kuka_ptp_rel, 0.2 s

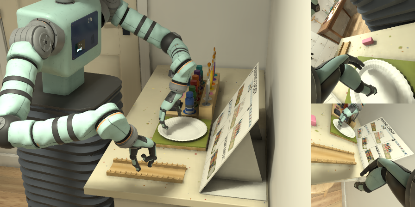R joints 15 57 -1 100 106 -88 -12, 453 -360 121, 0 0 -100, 63 77 0, 12, tips 13 22 104, 13 56 106, 5 36 62. L joints 59 26 -59 91 105 -97 -22, 409 11 67, 12 24 -96, 46 85 27, 63, tips 13 -1 105, 18 -77 105, 3 -77 105. Torso joints 268. Base. Camera 843 -1239 780, -33 84 -44, 94 35 -3

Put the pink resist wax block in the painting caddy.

R: PTP_REL {A1 0.05, A2 -0.01, A3 -0.04, A4 -0.01, A5 -0.02, A6 -0.01, A7 0.03}
R: GRIP(11.5)
L: PTP_REL {A1 0.28, A2 -0.84, A3 -0.03, A4 -0.89, A5 4.23, A6 -2.11, A7 -6.34}
